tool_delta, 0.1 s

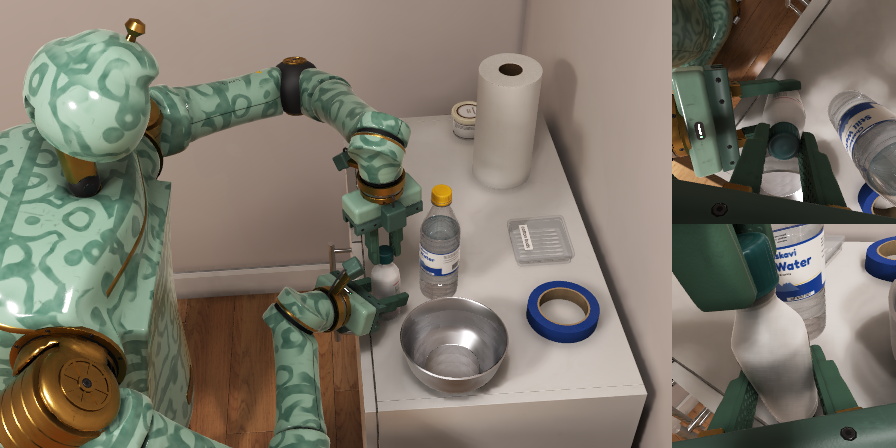R 31 1028 966, 69 41 60, 67 -1 -75, 42. L 25 933 962, 2 100 -2, 89 -1 45, 26. Camera 1870, -4 67 74, 100 5 0

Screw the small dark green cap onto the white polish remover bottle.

R500500500500500500494 L499500502500500548474
